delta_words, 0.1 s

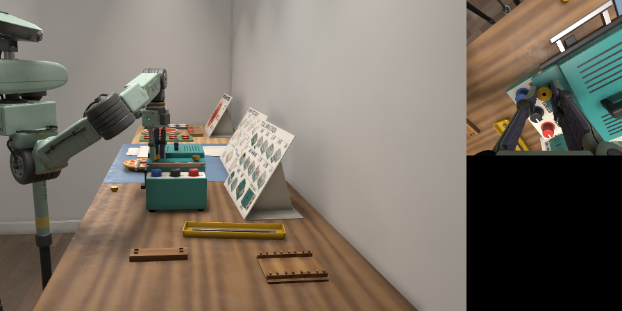R -251 296 1468, 0 100 0, 40 0 92, 24. Base. Camera 473, 0 20 98, 100 -2 0

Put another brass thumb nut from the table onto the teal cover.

R down 2 away 1 cw 31 close 5 B500500500
